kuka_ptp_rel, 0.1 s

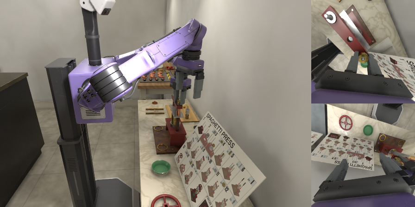R joints 148 59 61 99 -7 -137 65, 439 -312 412, 0 0 -100, -41 91 0, 94. L joints 112 -2 83 73 -32 -109 -30, 464 -103 276, 0 0 -100, 67 -74 0, 29. Torso joints 714. Base. Camera 229 -991 673, 12 90 -41, 99 -12 1

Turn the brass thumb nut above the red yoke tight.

R: PTP_REL {A1 -0.05, A2 0.04, A3 0.02, A4 0.07, A5 -0.09, A6 0.07, A7 -0.02}
L: PTP_REL {A1 -0.90, A2 0.10, A3 1.00, A4 0.07, A5 -0.68, A6 -0.92, A7 -3.65}
L: GRIP(0.0)
